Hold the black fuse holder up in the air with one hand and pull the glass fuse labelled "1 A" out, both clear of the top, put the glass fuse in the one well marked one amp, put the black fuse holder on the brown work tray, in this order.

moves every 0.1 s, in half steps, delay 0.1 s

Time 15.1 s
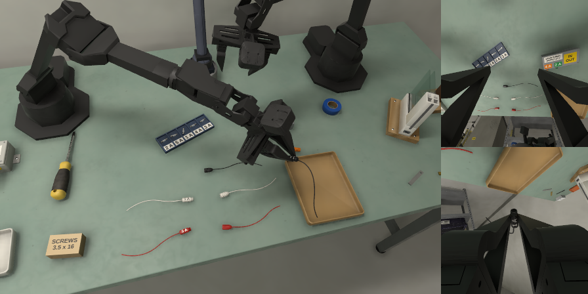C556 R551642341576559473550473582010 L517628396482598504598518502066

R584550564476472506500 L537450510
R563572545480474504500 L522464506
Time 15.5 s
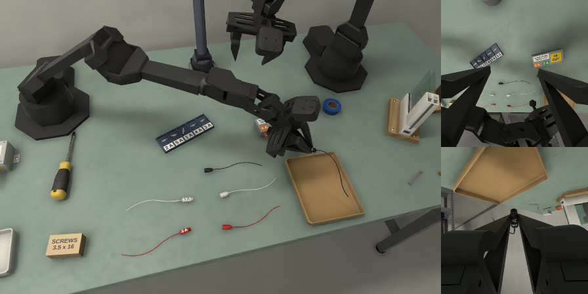C556 R564655351576561478538486592010 L522623397482598504598518502066

R510570493491492499500
R504552490493494499500
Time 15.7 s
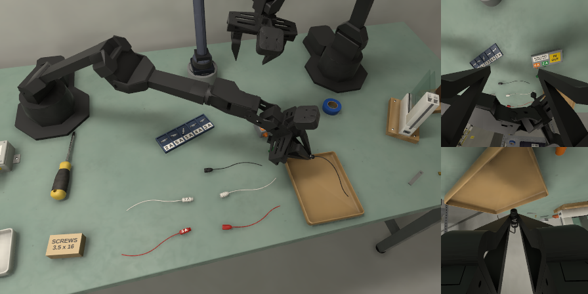C556 R565664352576562479534489593010 L522623397483598504598517502066

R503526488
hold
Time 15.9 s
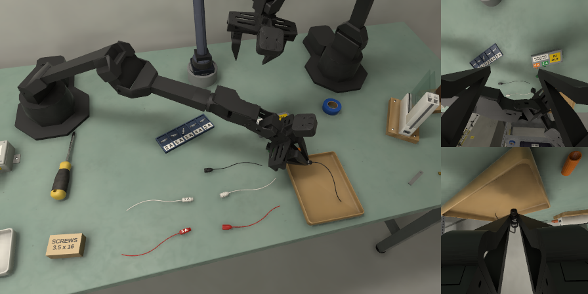C556 R565669352576562480533491594010 L522623397483598504598517502066

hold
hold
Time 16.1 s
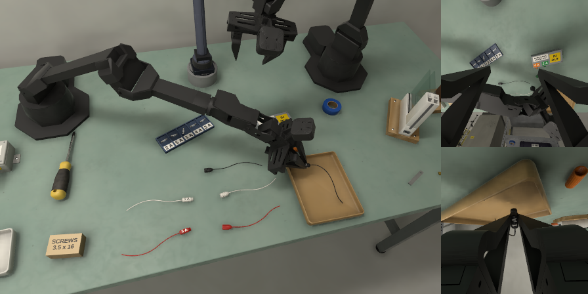C556 R565672352576562480532491594010 L522623397483598504598517502066

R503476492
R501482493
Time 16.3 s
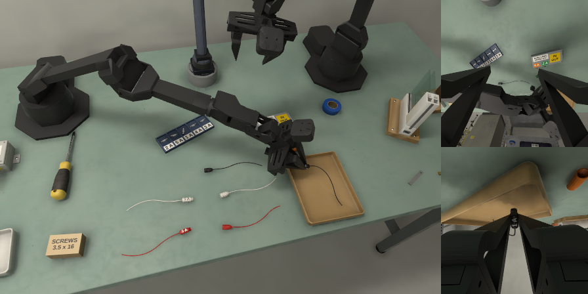C556 R565672352576562480532491594010 L522623397483598504598517502066

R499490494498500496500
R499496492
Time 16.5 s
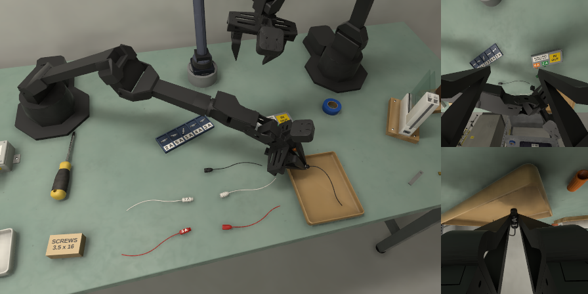C556 R565673352575563480532491594010 L522623397483598504598517502066

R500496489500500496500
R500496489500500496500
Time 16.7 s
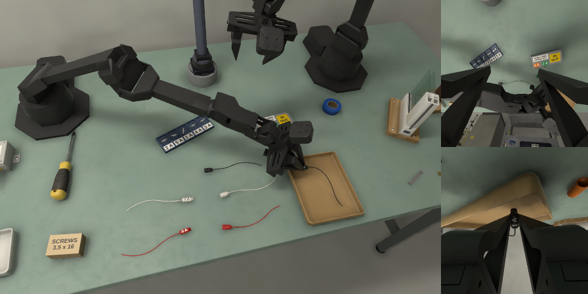C556 R564675352576563480532491594010 L522623397483598504598517502066

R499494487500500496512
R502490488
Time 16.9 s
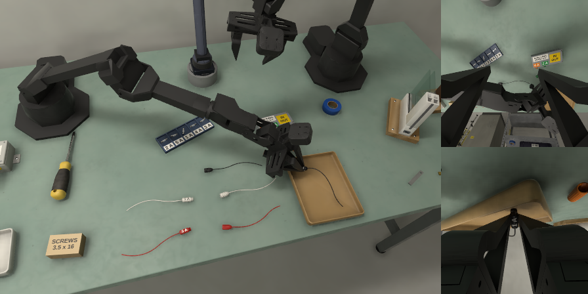C556 R564676352575563481532491594014 L522623397483598504598517502066

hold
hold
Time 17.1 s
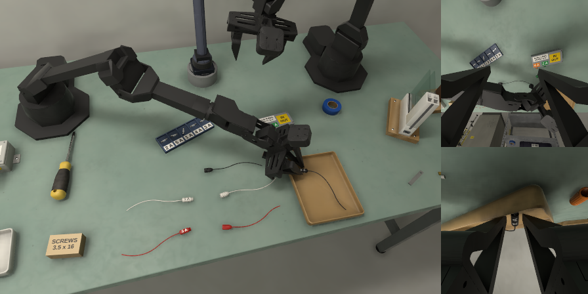C556 R564677352576563481531491594022 L522623397483598504598517502066

hold
hold
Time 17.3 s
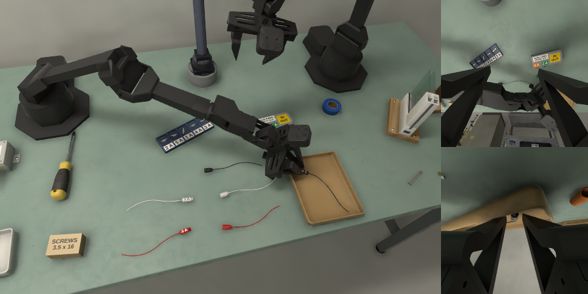C556 R564677352576563481531491594022 L522623397483598504598517502066

R499440492499502492500
R492400492498502490500
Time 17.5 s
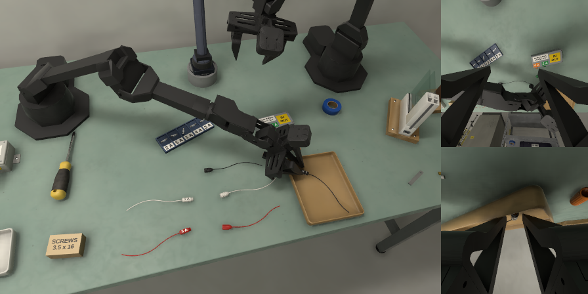C556 R564677352576563481531491594022 L522623397483598504598517502066

R479370496
R466344502496500486540
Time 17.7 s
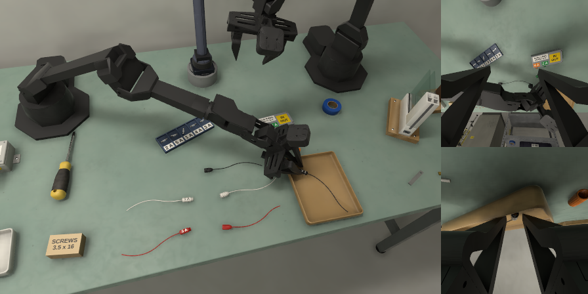C556 R563676352575563481532491594022 L522623397483598504598517502066

R452338505496500486540
R440350508496500486539
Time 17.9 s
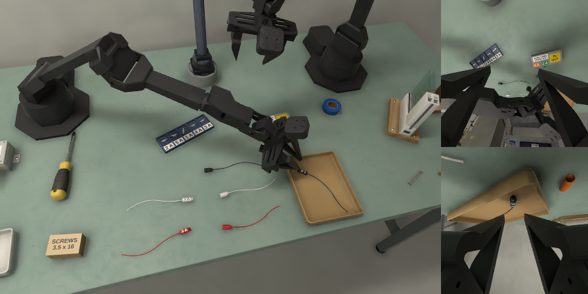C556 R559666353576562481531491595036 L522623397483598504598517502066

R436366508
R440376506
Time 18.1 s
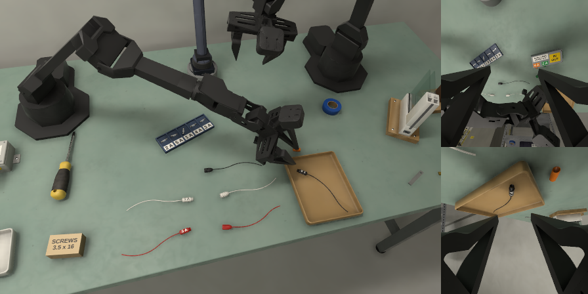C556 R554659354576562481531491595054 L522623397483598504598517502066

R450392504
R461406501
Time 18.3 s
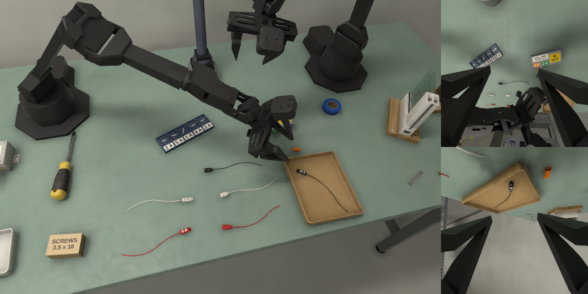C556 R550655355576562481531490595066 L522623397483598504598517502066

R475422498
hold
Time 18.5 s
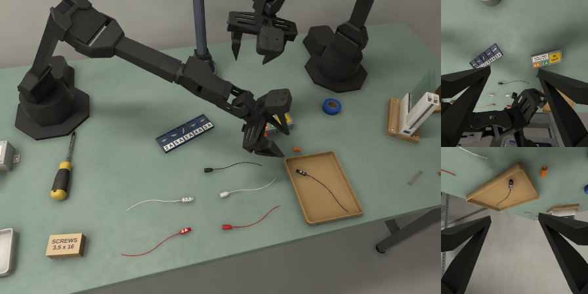C556 R547652356576562481531490595066 L522623397483598504598517502066

hold
hold
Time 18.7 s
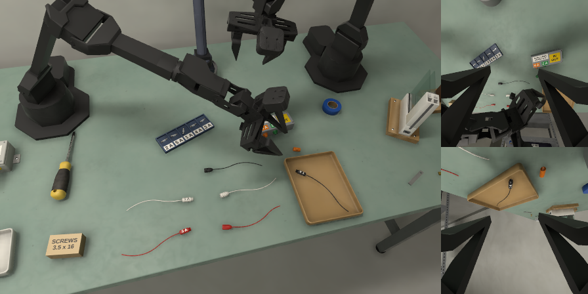C556 R546652356576562481531490595066 L522623397483598504598517502066

hold
hold
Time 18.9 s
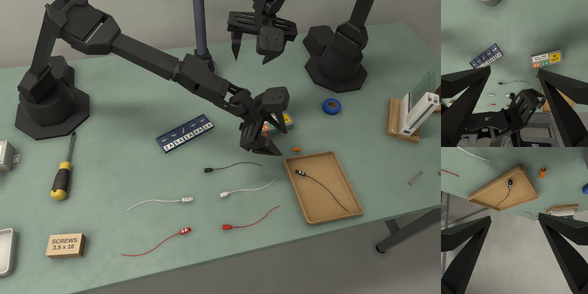C556 R546652356576562481531490595066 L522623397483598504598517502066

hold
hold
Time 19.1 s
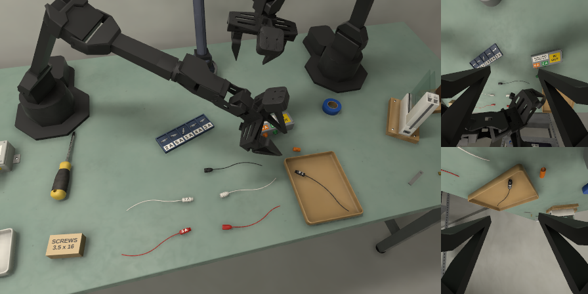C556 R546652356576562481531490595066 L522623397483598504598517502066

hold
hold
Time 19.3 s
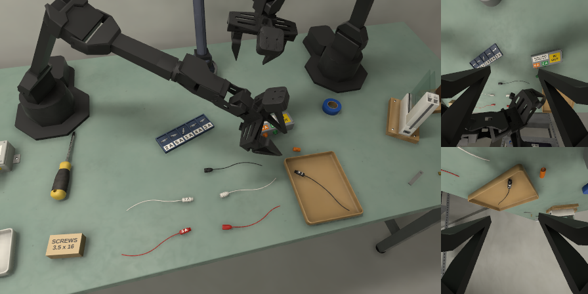C556 R546652356576562481531490595066 L522623397483598504598517502066

hold
R501442493
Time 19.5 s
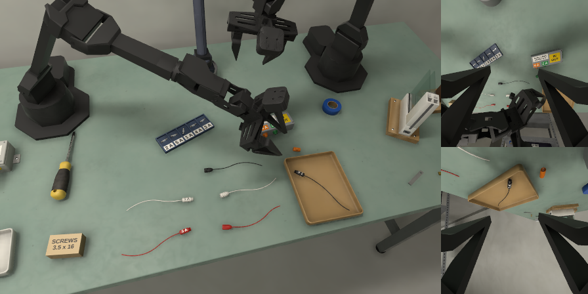C556 R546652356576562481531490595066 L522623397483598504598517502066

hold
hold
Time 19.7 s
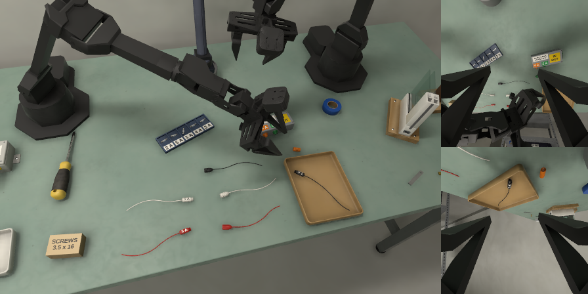C556 R546652356576562481531490595066 L522623397483598504598517502066

hold
hold
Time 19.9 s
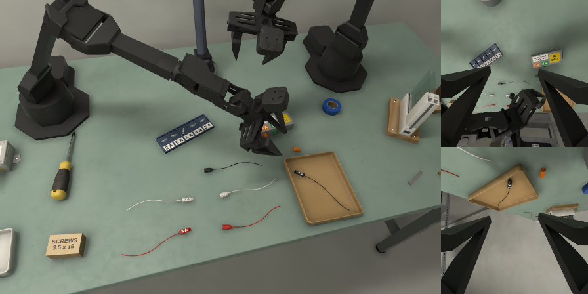C556 R546652356576562481531490595066 L522623397483598504598517502066

hold
hold
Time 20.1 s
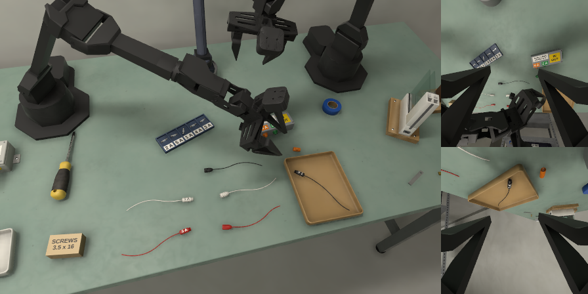C556 R546652356576562481531490595066 L522623397483598504598517502066

done
